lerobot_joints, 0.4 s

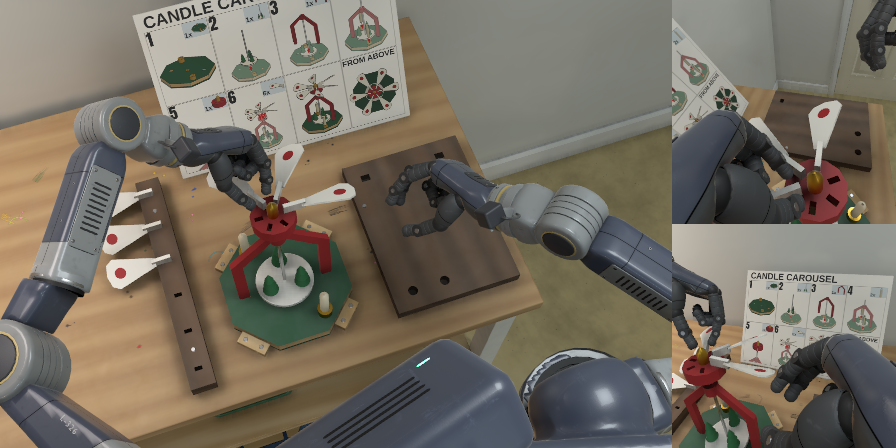R joints 88 82 -85 126 87 -39 49, 431 -163 266, 10 67 -74, 99 0 14, 29, tips 15 25 124, 24 69 125, 6 69 125, -10 40 66, -21 39 59. L joints 22 85 -75 56 118 -79 -16, 538 15 240, -49 -24 -84, -51 86 5, 7, tips 15 -31 125, 16 -62 125, 7 -44 74, -10 -41 66, -21 -39 59. Torso joints 642. Base. Camera -37 88 1307, 42 -14 -90, -32 -95 -1
{"right_j1.pos": 87.7, "right_j2.pos": 82.2, "right_j3.pos": -85.0, "right_j4.pos": 125.9, "right_j5.pos": 87.3, "right_j6.pos": -38.9, "right_j7.pos": 49.3, "right_grip.pos": 31, "right_thumb_x.pos": 15.1, "right_thumb_y.pos": 24.6, "right_thumb_z.pos": 124.3, "right_index_x.pos": 24.1, "right_index_y.pos": 69.0, "right_index_z.pos": 125.5, "right_middle_x.pos": 6.1, "right_middle_y.pos": 69.0, "right_middle_z.pos": 124.9, "right_ring_x.pos": -9.6, "right_ring_y.pos": 40.2, "right_ring_z.pos": 65.8, "right_little_x.pos": -20.9, "right_little_y.pos": 38.5, "right_little_z.pos": 59.1, "left_j1.pos": 22.4, "left_j2.pos": 85.0, "left_j3.pos": -74.8, "left_j4.pos": 56.1, "left_j5.pos": 118.1, "left_j6.pos": -79.5, "left_j7.pos": -16.0, "left_grip.pos": 7, "left_thumb_x.pos": 14.9, "left_thumb_y.pos": -31.4, "left_thumb_z.pos": 124.7, "left_index_x.pos": 15.7, "left_index_y.pos": -61.8, "left_index_z.pos": 125.2, "left_middle_x.pos": 6.6, "left_middle_y.pos": -44.0, "left_middle_z.pos": 74.3, "left_ring_x.pos": -9.6, "left_ring_y.pos": -40.6, "left_ring_z.pos": 65.7, "left_little_x.pos": -21.2, "left_little_y.pos": -39.4, "left_little_z.pos": 59.3, "t1.pos": 641.7, "forward.pos": 0.0, "left.pos": 0.0, "turn_left.pos": 0.0}

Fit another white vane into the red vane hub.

{"right_j1.pos": 87.7, "right_j2.pos": 82.2, "right_j3.pos": -85.1, "right_j4.pos": 125.9, "right_j5.pos": 87.1, "right_j6.pos": -38.8, "right_j7.pos": 49.4, "right_grip.pos": 31, "right_thumb_x.pos": 15.3, "right_thumb_y.pos": 24.7, "right_thumb_z.pos": 124.3, "right_index_x.pos": 24.0, "right_index_y.pos": 68.7, "right_index_z.pos": 125.4, "right_middle_x.pos": 6.1, "right_middle_y.pos": 69.1, "right_middle_z.pos": 124.9, "right_ring_x.pos": -9.7, "right_ring_y.pos": 40.1, "right_ring_z.pos": 65.8, "right_little_x.pos": -20.8, "right_little_y.pos": 38.4, "right_little_z.pos": 58.2, "left_j1.pos": 33.6, "left_j2.pos": 87.1, "left_j3.pos": -74.9, "left_j4.pos": 65.6, "left_j5.pos": 118.0, "left_j6.pos": -74.7, "left_j7.pos": -6.8, "left_grip.pos": 9, "left_thumb_x.pos": 15.0, "left_thumb_y.pos": -29.7, "left_thumb_z.pos": 124.7, "left_index_x.pos": 15.7, "left_index_y.pos": -63.6, "left_index_z.pos": 125.3, "left_middle_x.pos": 6.6, "left_middle_y.pos": -44.0, "left_middle_z.pos": 74.3, "left_ring_x.pos": -9.6, "left_ring_y.pos": -40.6, "left_ring_z.pos": 65.7, "left_little_x.pos": -21.0, "left_little_y.pos": -39.4, "left_little_z.pos": 59.4, "t1.pos": 642.1, "forward.pos": 0.1, "left.pos": 0.0, "turn_left.pos": 0.0}
